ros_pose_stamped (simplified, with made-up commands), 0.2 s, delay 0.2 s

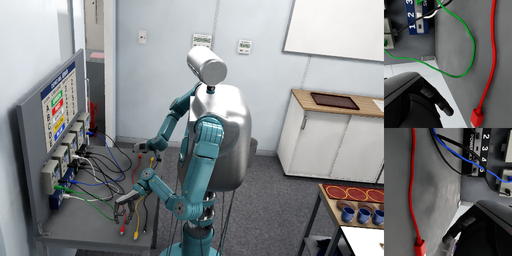R 374 -307 50, 9 -74 -67, 99 12 0, 13, tips 15 27 124, 15 67 126, 7 44 74. L 367 271 50, -4 74 -67, -100 -6 0, 14, tips 15 -26 124, 15 -67 125, 7 -43 74. Base. Camera 165 1412 1138, -4 -89 -46, -99 -1 10
right_pose: {position: {x: 0.3738, y: -0.3067, z: 0.0497}, orientation: {x: 0.608, y: 0.683, z: -0.269, w: 0.304}}
right_gripper: {position: 0.0134}
right_thumb: {thumb_x: 0.0152, thumb_y: 0.0269, thumb_z: 0.1240}
right_index: {index_x: 0.0153, index_y: 0.0668, index_z: 0.1256}
right_middle: {middle_x: 0.0067, middle_y: 0.0437, middle_z: 0.0740}
left_pose: {position: {x: 0.3671, y: 0.2710, z: 0.0505}, orientation: {x: -0.666, y: 0.625, z: 0.295, w: 0.280}}
left_gripper: {position: 0.0138}
left_thumb: {thumb_x: 0.0153, thumb_y: -0.0264, thumb_z: 0.1243}
left_index: {index_x: 0.0151, index_y: -0.0669, index_z: 0.1253}
left_middle: {middle_x: 0.0067, middle_y: -0.0435, middle_z: 0.0740}
base: {forward: 0.0000, left: 0.0000, turn_left: 0.000}

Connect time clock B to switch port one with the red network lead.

right_pose: {position: {x: 0.3729, y: -0.3118, z: 0.0176}, orientation: {x: 0.623, y: 0.668, z: -0.279, w: 0.298}}
right_gripper: {position: 0.0137}
right_thumb: {thumb_x: 0.0151, thumb_y: 0.0270, thumb_z: 0.1240}
right_index: {index_x: 0.0152, index_y: 0.0676, index_z: 0.1250}
right_middle: {middle_x: 0.0067, middle_y: 0.0437, middle_z: 0.0741}
left_pose: {position: {x: 0.3656, y: 0.2702, z: 0.0172}, orientation: {x: -0.647, y: 0.644, z: 0.291, w: 0.286}}
left_gripper: {position: 0.0135}
left_index: {index_x: 0.0150, index_y: -0.0666, index_z: 0.1253}
left_middle: {middle_x: 0.0066, middle_y: -0.0436, middle_z: 0.0742}
